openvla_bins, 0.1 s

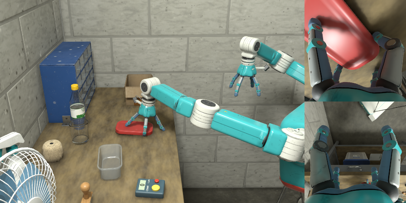R 433 -56 1481, 1 91 42, -71 30 -64, 126, tips 0 -73 123, 72 0 123, 0 72 123, -72 0 123. L -33 121 1456, -12 89 45, 4 -45 89, 92, tips 0 54 123, 85 0 117, 0 -52 123, -85 0 117. Camera 744, -1 -91 -43

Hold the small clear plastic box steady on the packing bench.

128 128 128 128 128 128 255 128 128 128 128 128 128 128 128 128 128 128 128 128 128 127 128 128 128 157 128 128 128 126 128 129 128 128 128 128 128 128
